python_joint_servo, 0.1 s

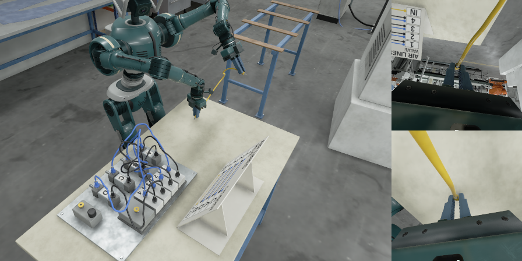R joints 100 -6 -126 89 102 -51 12, 384 75 35, 1 5 -100, 97 -23 0, 12. L joints 128 32 -113 98 84 -65 -114, 581 128 369, 66 -2 -75, 4 100 0, 11. Torso joints 451. Base. Camera 1096 -982 1038, -42 62 -66, 80 60 6
right.servo_j([1.738, -0.107, -2.196, 1.557, 1.777, -0.889, 0.210])
right.gripper.move(0.012)
left.servo_j([2.230, 0.560, -1.967, 1.705, 1.460, -1.135, -1.994])
left.gripper.move(0.011)
torso.move(0.451)
base.move(0.000, 0.000, 0.000)

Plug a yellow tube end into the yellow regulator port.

right.servo_j([1.792, -0.080, -2.138, 1.589, 1.817, -0.952, 0.171])
right.gripper.move(0.000)
left.servo_j([2.225, 0.539, -1.952, 1.628, 1.583, -1.235, -2.027])
left.gripper.move(0.000)
